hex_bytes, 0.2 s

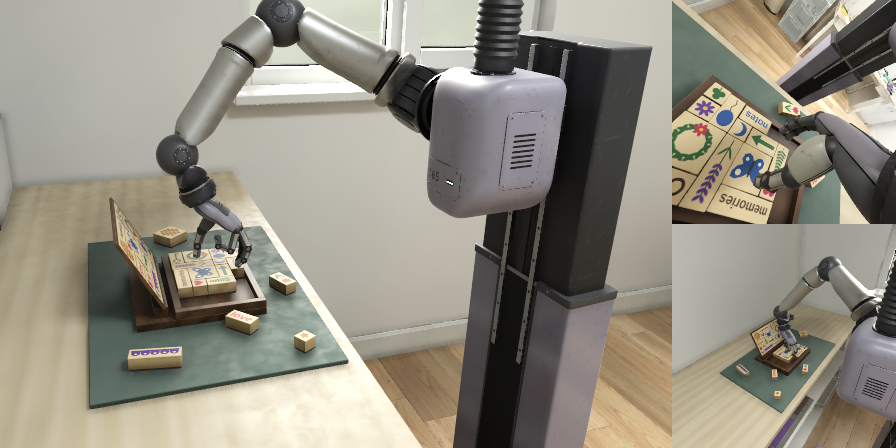R -199 499 1081, -20 98 -2, 98 20 7, 62, tips 13 2 105, 20 77 106, 6 77 106, -9 34 55. Base. Camera 580, 1 37 93, 100 -3 0

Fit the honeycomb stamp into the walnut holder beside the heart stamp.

91A75A7FF7CB885ABC375800800800800800800800800800800800800800800800
